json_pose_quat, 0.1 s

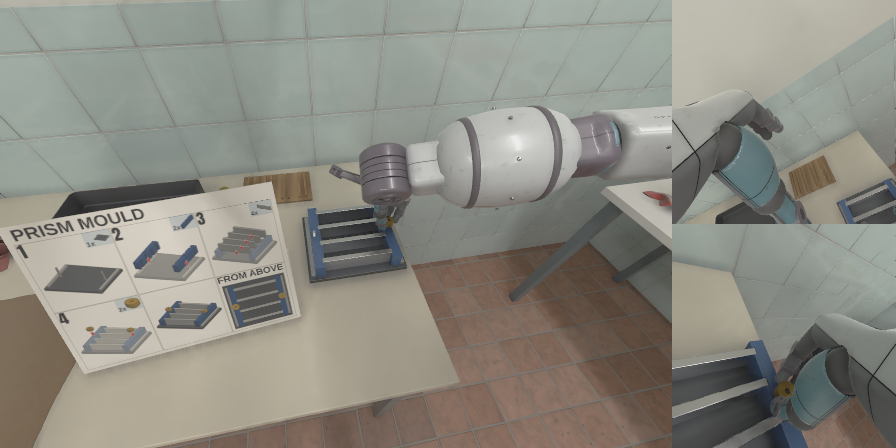R 621 -232 78, 0 1 -100, 67 -74 0, 19, tips 21 37 153, 29 76 155, 6 76 154. L 664 -72 589, 0 0 -100, -100 0 0, 119, tips 22 14 152, 30 -130 154, 6 -130 154. Base. Head -11 49. Camera 203 -16 575, 65 -13 -75, -20 -98 0
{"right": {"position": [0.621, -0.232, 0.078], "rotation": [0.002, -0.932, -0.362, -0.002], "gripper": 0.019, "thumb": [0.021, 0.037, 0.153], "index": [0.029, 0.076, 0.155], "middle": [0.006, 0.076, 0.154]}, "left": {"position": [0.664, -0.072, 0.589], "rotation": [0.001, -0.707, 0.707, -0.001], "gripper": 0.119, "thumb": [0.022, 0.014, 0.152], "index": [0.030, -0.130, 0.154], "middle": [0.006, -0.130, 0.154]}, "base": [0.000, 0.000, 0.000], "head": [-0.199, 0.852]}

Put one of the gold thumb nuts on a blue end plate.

{"right": {"position": [0.621, -0.232, 0.076], "rotation": [0.001, -0.941, -0.340, 0.003], "gripper": 0.004, "thumb": [0.023, 0.062, 0.145], "index": [0.029, 0.060, 0.149], "middle": [0.007, 0.067, 0.150]}, "left": {"position": [0.664, -0.072, 0.588]}, "head": [-0.198, 0.853]}
